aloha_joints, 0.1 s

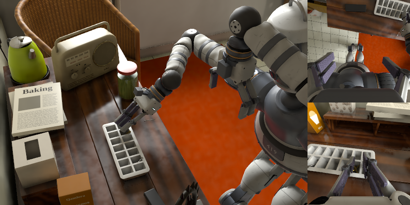R joints 146 97 56 141 -141 -59 -119, 444 -359 60, 81 -7 -59, -7 -100 2, 22. L joints 170 -1 94 68 -38 -109 81, 276 -55 329, 0 0 -100, 0 -100 0, 120. Torso joints 359. Camera 798 413 930, -39 -63 -67, -85 52 1
[2.958, -0.022, 1.638, 1.187, -0.666, -1.900, 1.406, 1.00, 2.542, 1.689, 0.985, 2.453, -2.460, -1.027, -2.070, 0.18, 0.359]

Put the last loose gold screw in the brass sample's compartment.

[2.958, -0.022, 1.638, 1.187, -0.666, -1.900, 1.406, 1.00, 2.542, 1.689, 0.985, 2.453, -2.460, -1.027, -2.071, 0.18, 0.359]
